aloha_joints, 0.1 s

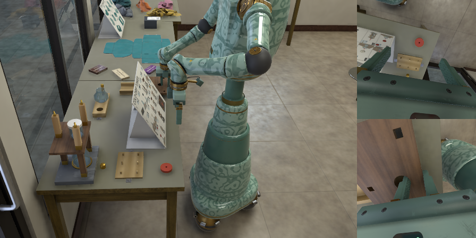R joints 17 25 -41 67 55 -79 -43, 367 -260 34, 0 1 -100, -100 0 0, 29. L joints 25 77 -46 112 98 -90 58, 330 421 292, 0 0 -100, 0 100 0, 110. Torso joints 570. Base. Camera 409 1534 1051, -6 -81 -58, -100 5 3
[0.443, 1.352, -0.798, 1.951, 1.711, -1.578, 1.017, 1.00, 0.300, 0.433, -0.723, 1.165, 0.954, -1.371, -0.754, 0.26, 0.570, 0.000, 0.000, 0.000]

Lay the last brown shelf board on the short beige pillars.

[0.443, 1.352, -0.798, 1.951, 1.711, -1.578, 1.017, 1.00, 0.299, 0.434, -0.722, 1.173, 0.954, -1.381, -0.746, 0.00, 0.570, 0.000, 0.000, 0.000]
